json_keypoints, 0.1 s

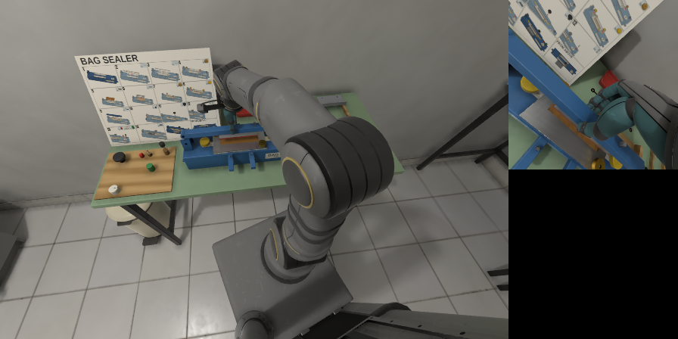R 445 -1 916, -18 6 -98, 93 -30 -19, 21, tips 14 21 104, 19 54 105, 4 55 105. Base. Head -25 57. Camera 3 129 1373, 49 -23 -84, -42 -91 0
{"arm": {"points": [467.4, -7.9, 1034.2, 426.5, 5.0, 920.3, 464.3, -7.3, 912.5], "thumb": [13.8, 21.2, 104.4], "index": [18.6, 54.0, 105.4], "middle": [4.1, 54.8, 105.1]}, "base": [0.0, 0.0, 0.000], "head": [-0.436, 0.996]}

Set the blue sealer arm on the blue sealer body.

{"arm": {"points": [471.1, -9.9, 1033.1, 438.3, 1.0, 917.5, 462.4, -7.0, 912.8], "thumb": [16.0, 41.9, 97.5], "index": [17.4, 39.8, 100.5], "middle": [4.1, 47.4, 102.3]}, "base": [0.1, 0.0, 0.000]}
